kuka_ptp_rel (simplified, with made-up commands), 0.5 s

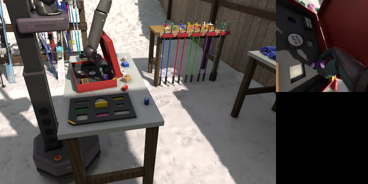R joints 29 85 -12 112 -56 -57 -28, 339 -114 838, 12 -13 -98, 72 70 0, 22, tips 16 27 124, 24 65 125, 6 64 125, -10 43 55, -22 42 51. Torso joints 925. Base. Camera 66 -1332 1471, 33 78 -52, 93 -38 3

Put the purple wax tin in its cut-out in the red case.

PTP_REL {A1 0.04, A2 0.04, A3 -0.04, A4 -0.10, A5 -0.08, A6 0.01, A7 0.07}
GRIP(7.5)
SET_thumb({thumb_x -1.5, thumb_y -0.5, thumb_z 0.8})
